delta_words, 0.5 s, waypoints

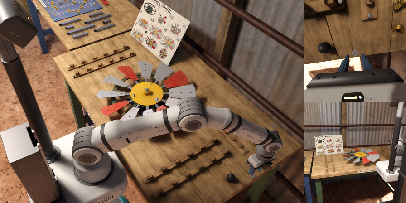R 481 1157 674, 0 100 0, 88 0 48, 36. Base. Camera 1202, 2 73 68, 100 -2 0

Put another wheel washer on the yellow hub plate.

R right 1 down 36 tipnear 1 B500500500
